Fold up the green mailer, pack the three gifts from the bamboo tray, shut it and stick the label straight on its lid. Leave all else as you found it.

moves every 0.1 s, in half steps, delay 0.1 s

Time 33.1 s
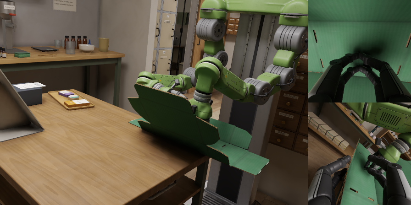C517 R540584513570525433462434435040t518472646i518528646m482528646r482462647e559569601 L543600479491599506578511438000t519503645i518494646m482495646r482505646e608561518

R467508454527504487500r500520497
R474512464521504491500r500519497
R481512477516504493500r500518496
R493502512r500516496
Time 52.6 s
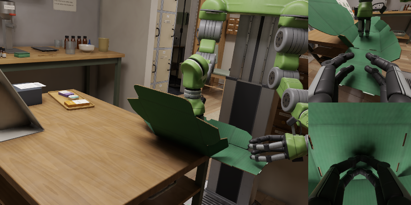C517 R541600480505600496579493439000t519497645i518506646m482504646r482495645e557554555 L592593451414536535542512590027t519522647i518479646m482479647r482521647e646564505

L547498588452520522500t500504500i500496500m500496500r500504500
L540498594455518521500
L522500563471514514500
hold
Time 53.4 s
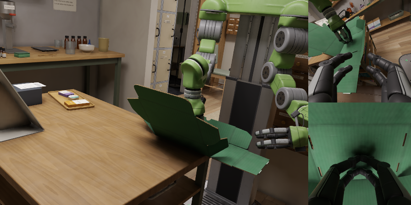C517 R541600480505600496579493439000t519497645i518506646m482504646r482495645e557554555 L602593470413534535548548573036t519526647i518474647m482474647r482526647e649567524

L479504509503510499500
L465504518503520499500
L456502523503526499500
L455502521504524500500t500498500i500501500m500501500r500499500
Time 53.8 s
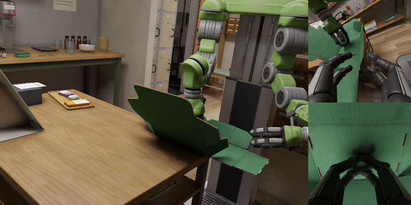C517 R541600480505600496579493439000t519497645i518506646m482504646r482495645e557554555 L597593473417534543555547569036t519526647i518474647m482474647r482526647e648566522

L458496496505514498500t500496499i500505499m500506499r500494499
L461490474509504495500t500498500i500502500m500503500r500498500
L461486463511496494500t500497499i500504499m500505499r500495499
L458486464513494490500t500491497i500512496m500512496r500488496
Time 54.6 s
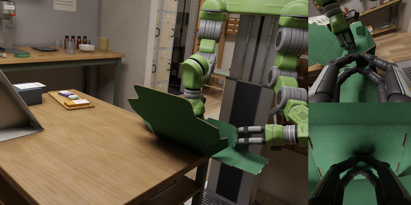C517 R541600480505600496579493439000t519497645i518506646m482504646r482495645e557554555 L580590467421534552561532572002t518515643i518497639m482490642r482501638e641563510

R501536507 L447498530t500492499i500503500m500512496r500501503
L453498537t501491499i500508496m500515494r500499502
L466502536501496498500t501494499i500513493m500515493r500493498
L484506524t500492498i500513494m500516493r500489495
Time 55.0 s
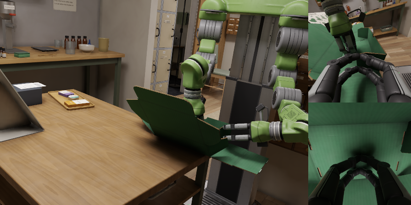C517 R541600480505600495579493439000t519497645i518506646m482504646r482495645e557554555 L571589473421534552560526575000t518507642i518495642m482493643r482504641e639565514

L516510487t500508505i500493505m500495504r500508505
L544514451t500506504i500493504m500495503
L561518430t500498500i500507498m500509497r500494499
L564518427502498501500t500489495i500517492m500518492r500483492
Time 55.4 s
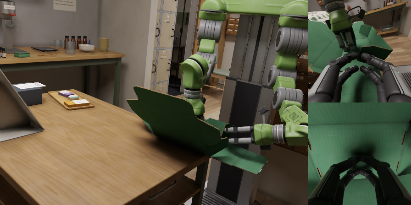C517 R541600480505600495579493439000t519497645i518506646m482504646r482495645e557554555 L575592468421533551560526576005t518511646i518490646m482490646r482510645e640565513

L564518427511482504500t500483491i500525486m500525486r500475486
L564518427520464510500t500487494i500519490m500520489r500479489
L563520428524454514500t500504503i500495504m500496503r500504503
L562518426526450517500t500502503i500497504m500498503r500501503
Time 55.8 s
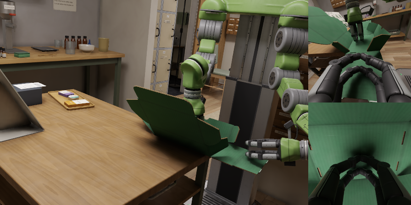C517 R541600480505600495579493439000t519497645i518506646m482504646r482495645e557554555 L589595453412525541546521587000t518507644i518496644m482495644r482505644e645563503

L560518427526450517500t500500502i500499503m500499502r500500502
L555518432524454514500t500497500m500502500r500498500
L535512456516470509500t500499499i500501499m500501499r500499499
Lt500494497i500510495m500510496r500490495
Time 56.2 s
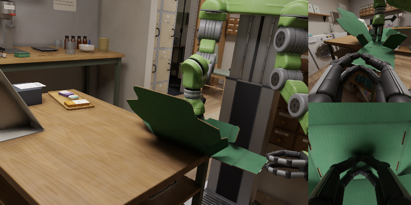C517 R541600480505600495579493439000t519497645i518506646m482504646r482495645e557554555 L601598438401509513514508599000t518508647i518494647m482493647r482507647e652567502

L499502497502496501500t500486493i500521488m500521489r500479489
Lt500484492i500523487m500523487r500477487e501476496
Re503520508 Lt500492496i500512494m500512494r500487494e500476494
Lt500499500i500503499m500503499r500497499
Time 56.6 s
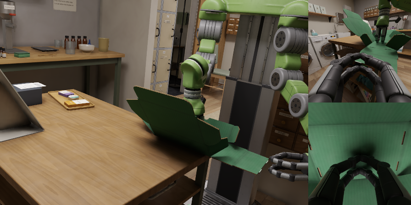C517 R541600480505600495579493439000t519497645i518506646m482504646r482495645e557554555 L601598437401508510511506599000t518506646i518496646m482495646r482505646e653567502

Lt500500499m500502499
Lr500497498
L497506501i500503498m500503498
L498544506498498499500
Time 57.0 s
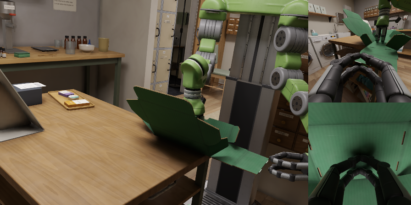C517 R541600480505600495579493439000t519497645i518506646m482504646r482495645e557555555 L601598437401508510511506599000t518509646i518495646m482493646r482506646e653565501

L497582514499496497500
L487578521499496497500
L475548524
L462520530t500499501i500499501m500500501r500501501
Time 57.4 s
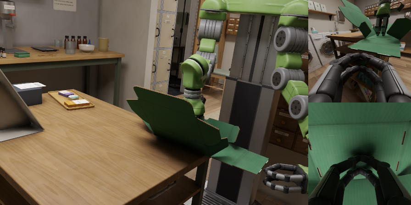C517 R541600480505600495579493439000t519497645i518506646m482504646r482495645e557555555 L600611440401509508509507599000t518508646i518495646m482493646r482506646e653568501

L458500530
L464460524499504497500r500500501
L474426516500508496500t500498499i500504498m500503498r500497498
L478408513499512491500t500489494i500518491m500517491r500483491
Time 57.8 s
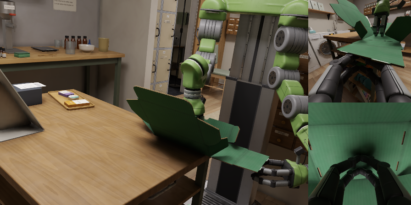C517 R541600480505600495579493439000t519497645i518506646m482504646r482495645e557555555 L593608445401511510511508599000t518508647i518494647m482492647r482507647e650571508

L474406516499514491500t500481489i500529482m500528483r500472482
L466410521499516491500t500479487i500531479m500530480r500469480
L456420530499516491500
L445432536497516490500m500530481
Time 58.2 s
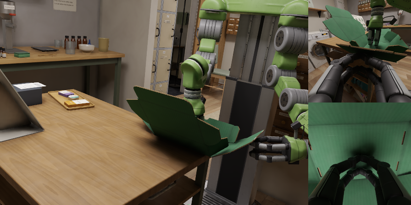C517 R541600480505600495579493439000t519497645i518506646m482504646r482495645e557555555 L587589449403518519520507598000t518506645i518496646m482495645r482505645e647565513

L435446543497516490500
L427460548497516492500t501479489i500531480
L423476553499516493500
L422490555500516496500t500483490i500527483m500526484r500474484
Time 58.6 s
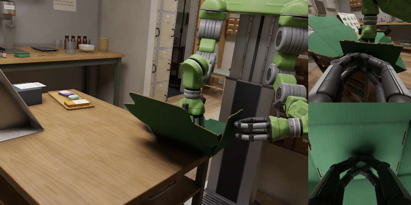C517 R541600480505600495579493439000t519497645i518506646m482504646r482495645e557555555 L574579459408525529532507595000t518506645i518496646m482495645r482505645e643561516

L432500546499514497500t500490494i500518490m500517491r500483491
L483506510500504500500t500497498i500508496m500507497r500493497
L540504471501492503500i500507496
L570510450502486505500t500487493i500519488m500519489r500481489
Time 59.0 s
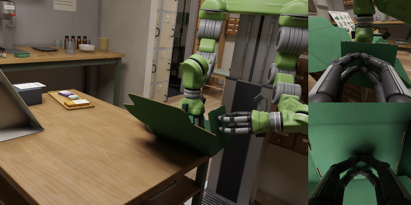C517 R541600480505600495579493439000t519497645i518506646m482504646r482495645e557555555 L566579465410526534537507593000t518507645i518496646m482494646r482505646e640561518

L572518449501484507500t500479488i500530479m500530480r500470480
L567526451501484507500t500479488i500530480r500470480
L561536456501490507500
L541560469501510503500t500479488
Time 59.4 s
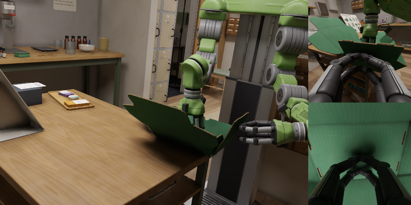C517 R541600480505600495579493439000t519497645i518506646m482504646r482495645e557555555 L580582454405521525527507596000t518506645i518497645m482495645r482505645e644562516

L519584486501530498500i500530480m500530481r500470481
L507594494498542495500t500482490i500526484m500526484r500474484
Re503516508 L505590498498542495500t500489494i500517491m500517491r500483491e484492396
L503556499498526495500t500496498i500507497m500507497r500493497
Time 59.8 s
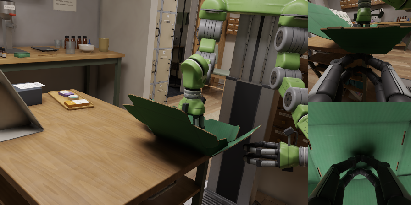C517 R541600480505600495579493439000t519497645i518506646m482504646r482495645e557555555 L585599452413521545547507588000t518506645i518497645m482495645r482505645e644561499

Lt500501500i500501500m500501500r500499500
Li500501499m500501499r500499499
Lt500500499i500501499m500501499r500499499
Lt500500499i500501499m500501499r500499499
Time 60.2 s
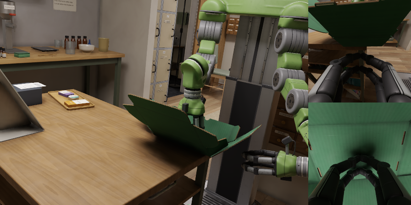C517 R541600480505600495579493439000t519497645i518506646m482504646r482495645e557554555 L586604452417523551553507584000t518509646i518495646m482493646r482506646e643561491

Lt500511502i500486504m500487504r500513504
Lt500543507i500463508m500456507r500544507
Lt500570497i500419495m500430499r500572498
Lt500574481i500423485m500423482r500580480
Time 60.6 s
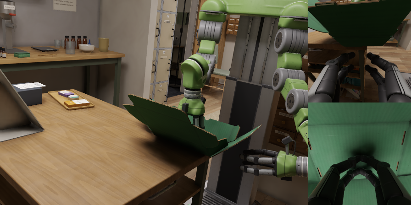C517 R541600480505600495579493439000t519497645i518506646m482504646r482495645e557554555 L586604452417523551553507584050t518537652i518471653m482466653r482533653e643561491

Lt500546480i500443475r500554478
Rt500521487i500467479m500469479r500530480 Lt500523485m500474484r500527483
Rt500520487i500468479m500470479r500529480 Lt500507493i500486489m500487490r500511491
Ri500469480m500471480r500528481 Lt500505495i500492493m500492493
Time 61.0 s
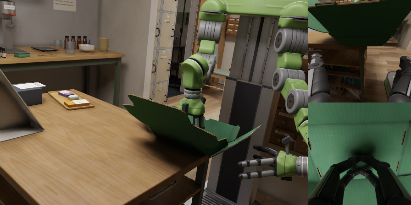C517 R541600480505600495579493439000t519497645i518506646m482504646r482495645e557554555 L586604452417523551553507584126t518599631i518404635m482403634r482600632e643561491

Rt500519488m500472480 Lm500495495
Rm500471480 Lt500501498m500499498
Rt500520488 L497502503500502500500t500496502i500501499m500504502r500496502
Ri500468480r500529481 L487506510504504500500i500502500m500504503r500495503
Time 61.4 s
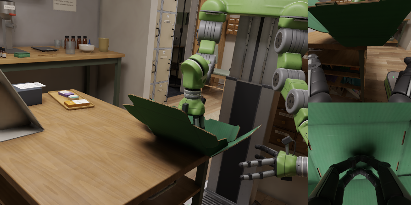C517 R541600480505600495579493439000t519497644i518506645m482504645r482495645e557554555 L586604452417523551553507584126t518602627i518400631m482398629r482603629e643561491

Rm500470480 L475510518507508499500t500493505i500509505m500511508r500489507
Rt500521488 L469514524510510497500t500497502i500500498m500504502r500497501
L467514523510510497500t500495505m500503501r500497501
L463512528t500496504i500497496m500501500r500498500
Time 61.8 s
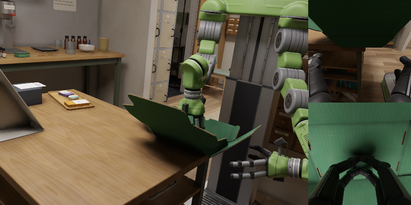C517 R541600480505600495579493439000t519497644i518506645m482504645r482495645e557554555 L581606456420521557558502581126t518595631i518407635m482406634r482594634e640561490

Rt500522488i500467480m500469480r500530481 L459508531t500496504i500502500m500504502r500496502
L459506533501500498500t500496503i500504502r500495503
L460502529i500505503m500504502
L464502526t500495503i500505503m500504502r500495503
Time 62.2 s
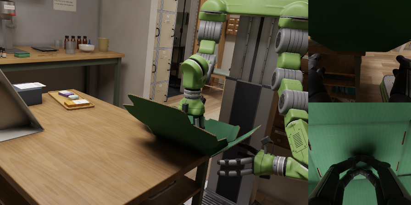C517 R541600480505600495579493439000t519497645i518506645m482504645r482495645e557554555 L573608462421521558560500580126t518590636i518407634m482409636r482590636e637563494

L469500522t500492504i500510506m500509505r500490505
L474500517t500501500i500501501m500500501r500501500
L476500516t500503498
L482492512
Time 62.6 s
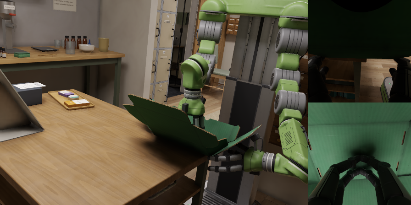C517 R541600480505600495579493439000t519497645i518506645m482504645r482495645e557554555 L567608466422521558560500580126t518587638i518413638m482413638r482586639e634565498

L491482507t500501499m500499499
L494472504
L493466501499500502500t501500501
L493460501500500504500t502498502i500504503
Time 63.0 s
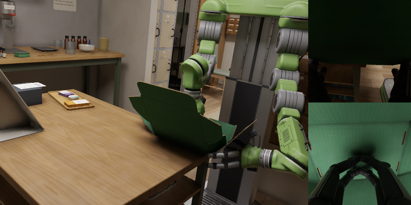C517 R541600480505600496579493439000t519497645i518506645m482504645r482495645e557554555 L566606468421520558559499580126t517591635i518407635m482411637r482589637e634565501

L492458503502500505500t502495503i500503502m500504503r500494503
L492456503502500505500t501491505i500508505m500510505r500489505
L492458503503500503500t501490505i500510506m500510505r500489505
L493468501t501492504i500511506
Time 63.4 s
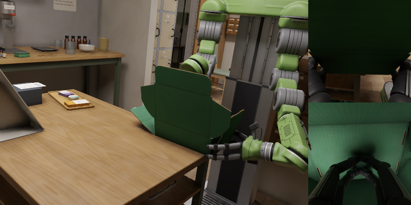C517 R541600480505600496579493439000t519497645i518506645m482504645r482495645e557554555 L565597468421517558559500580126t517590636i518406634m482415639r482584640e634563502

L494478500501500503500t501495503i500508505m500508504
Lt501498501i500505502m500506503r500494503
Lt500499500i500502501m500505502r500496502
L496492500t500501500i500499500m500503502r500497502
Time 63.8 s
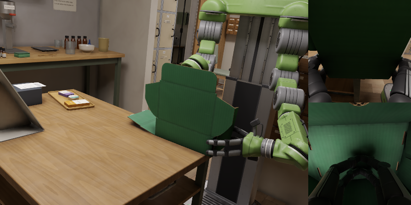C517 R541600480505600496579493439000t519497645i518506645m482504645r482495645e557554555 L565595468420515559559500580126t518587638i518411636m482415639r482584640e634562503

Lt500499501i500501501m500507503r500492504
Lt500491505i500513507m500518508r500480508
Lt500482508i500527511m500532510r500466510
Lt500480508i500531511m500537510r500461510
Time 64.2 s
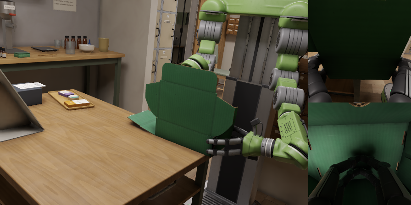C517 R541600480505600496579493439000t519497645i518506645m482504645r482495645e557554555 L565594468420515559559500580126t518585639i518413638m482417640r482583640e634562503

Lt500484506i500524509
Lt500487505i500520507m500532509r500467509
Lt500487505i501521508m500533509r500465510
Lm500534509
Li501520508m501533509
R501532509 Lt500488505i501518507m501532509r501466510
R500516511
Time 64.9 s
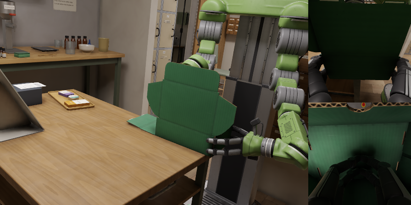C517 R541600480505600496579493439000t519497645i518506645m482504645r482495645e557554555 L565594468420515559559500581126t517581640i518418640m482419641r482582641e634562502

R499496513m500469481r500530482 Lt500490504i501516506m501530508r501467509
R492474520498500499500t500515492i500475487m500477487r500522488 Lt500490504i501514506m501529509
R483452526496500499500t500503498i500490496m500492496r500508497 Lt500491504i501513506m501529509r501468510
R478440532495500496500t500490501i500506500m500508501r500493501 Lt500490504i501514506m501530509r501467510
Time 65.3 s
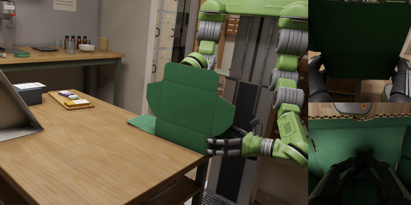C517 R540597482506600496579493439000t519497645i518507646m482504646r482494645e557554556 L564594468421515559559500580126t517582640i518418639m482419641r482582641e634562503

R478440534498498495500t500494501i500502500m500505501r500496501 Li501515506m501531509r501466509
R476442533498498495500t500491501i500508501m500509501r500492501
R472444532497498497500t500497501i500504501m500504501r500496501 Lt500492504i501514506m501531509
R465450538497500497500t500493500i500508500m500508500r500492500
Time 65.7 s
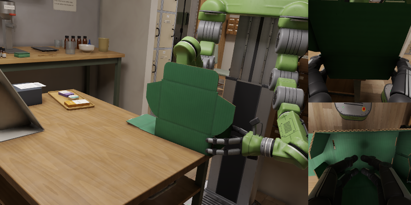C517 R535585488509599493579489440008t519487647i518512647m482512647r482488647e555548561 L564594468420515559559500581126t517581640i518417639m482418641r482581641e634562503

R457458543499498497500t500498500i500503500m500502500r500498500 Lt500491504i501514506m501532509r501465510
R440472553t500494500i500507500m500507500r500493500
R427488559501500498500t500498500i500502500m500502500r500498500 Lt499492503i501512505m501531509r501466509
R432508557t500493500i500507500m500507500r500493500 Lt499493503i501511505m501530509r501467509
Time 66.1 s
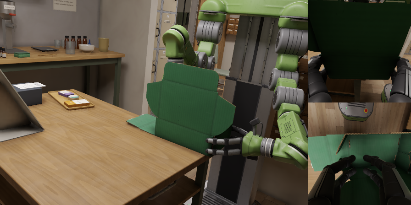C517 R525577497510599492580487441020t519482647i518518647m482518647r482482647e551543566 L564594468420515559559500580126t517582640i518417639m482418641r482582641e634562503

R446520543t500493500i500507500m500507500r500493500
R470534527e493504517 Lt500492503i501513505m501532509r501465509e499502497
R489544511e499508513 Li501513505m501533509r501464509
R499552504e503516508 Li501513505m501533509r501463509
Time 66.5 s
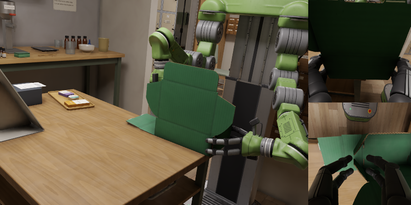C517 R515582504511599492579486440033t519475647i518524647m482524647r482476647e547544571 L564594468420515559559500580126t517582640i518417639m482418641r482581641e634562503

R502550501r500499500 Lt500490504i501516506m501537509r501460509
R511530494 Li501517507m501539509r501458509
R522512487 Lt500489504i501517507m501539509r501458509
R528502483 Li501517507m501540509r501457509
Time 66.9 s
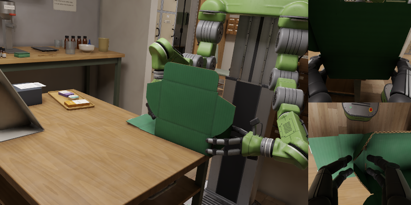C517 R517591503511599492579487441035t519475647i518525647m482525647r482474647e548547572 L564594468420515559559500580126t517581640i518418639m482419641r482581641e635563503

R529502481 Lt500490504i501517507m501540509r501457509
R529500481 Li501517507m501540509r501457509
R527500481 Li501517507m501540510r501457510
R527500481 Li501516507m501540510r501456510
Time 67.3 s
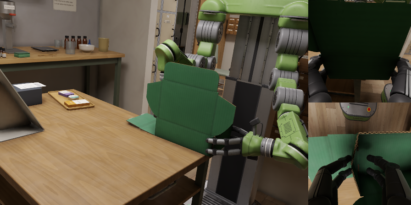C517 R522591499511599493579487440035t519474647i518525647m482525647r482474647e550547571 L564594468420515559559500581126t517581640i518418639m482419641r482581641e635563503

R526500484 Li501516507m501541510r501456510
R518500492r500501500 Li501516507m501541510r501456510
R504494500496500499500t500502500i500499500m500499500 Lt499491504i501516507m501541510r501456510
R492470510490500487500t500507498i500492498m500491498r500509498 Li501516506m501541509r501456509
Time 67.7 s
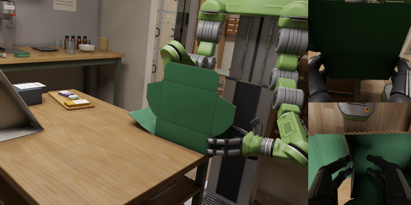C517 R527591496511599492579487440035t519474647i518525647m482525647r482474647e552547569 L564594468420515559559500580126t517581640i518417639m482418641r482581641e634563503

R478444517483500478500t500512496i500483494m500483494r500518494 Li501516506m501542509r501455509
R465436527477502471500t500519493i500474489m500474489r500527489 Li501515506m501542509r501455509
R454444533471502469500t500519492i500474487m500474487r500527487 Li501515506m501542509r501455509
R437464539468504468500t500516493i500479490m500479490r500521490 Lt500491503i501514506m501542509r501454509
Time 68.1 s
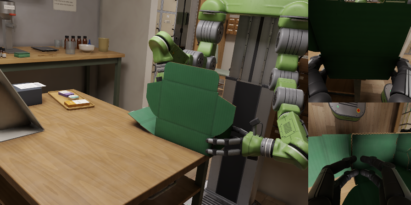C517 R522581499526594480575467443000t519490642i518505639m482506640r482493640e548543573 L564594468420515559559500580126t517581640i518418639m482419641r482581641e634563503

R424482545463506468500t500509497i500489497m500486495r500514495 Lt500492503i501514506m501542509r501454509
R416494548461508467500t500494506i500512509m500509507r500492507 Li501514506m501543510r501454510
R413498549463508470500t500494504i500509507m500507505r500494505 Li501514506m501543510r501454510
R407504549470506477500t500504499i500496499m500493498r500506498 Li501514506m501543510r501453510
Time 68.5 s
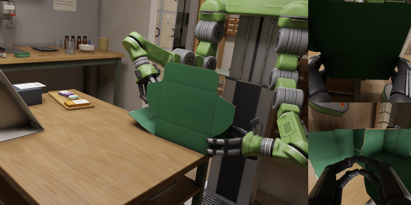C517 R507577507544578455562437453001t519489645i518506643m482508644r482491644e539544582 L564594468420515559559500581126t517581640i518417639m482419641r482581641e635563503

R405512548479506483500t500502501i500500502m500500502r500501502 Li501514505m501543509r501453509
R406518546484506487500i500499502m500500502 Li501513505m501543509r501453509
R412526542486504488500t500501502i500501503m500500502r500500502 Li501513505m501544509r501453509
R435536532491500490500t500504501i500497501m500497501r500504501e438512503 Li501513506m501544510r501453510e499498497
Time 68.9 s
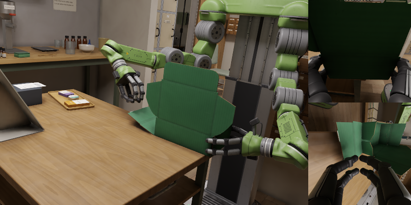C517 R487579516552563442551423461002t519490646i518507646m482508646r482491647e526544587 L564594468420515559559500581126t517581640i518418639m482419641r482581641e635563503

R460546518497498492500t500505500m500496500r500505500 Li501513506m501544510r501453510
R486558507502494494500t500503498i500496498m500496498r500504498 Li501513505m501544509r501452509
R500556500503494497500t500510495i500485493m500486493r500514493 Li501513505m501544509r501453509
R505538498503496499500t500505498i500492497m500493497r500507497 Li501513505m501545509r501453509
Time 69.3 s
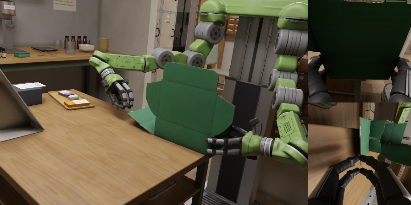C517 R480589519557558443547419465000t519493646i518506647m482506646r482494647e515546587 L564594468420515559559500581126t517581640i518417639m482418641r482581641e634563503

Rt500504499m500494498r500506498 Li501512505m501545509r501453509
R502500501502500501500 Li501512505m501545509r501453509
Ri500494498m500495498r500506498 Li501513505m501545509r501453509
R504498501t500504498i500494497 Li501513505m501545509r501453509
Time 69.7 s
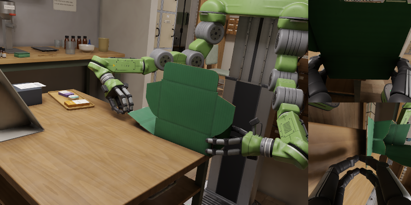C517 R480593519558559444547419464000t519493647i518505647m482506647r482494647e514547585 L564594468420515559559500581126t517581640i518417639m482419641r482581641e634563503

Rr500505497 Li501513506m501546510r501453510
Li501512506m501546510r501453510
Ri500495498 Li501513505m501546509r501453509
Rt500503499r500505498 Li501513505m501546509r501452509
R503496503t500503498 L503498503i501513505m501546509r501453509
R504494506 L505496504i501512505m501547509r501453509
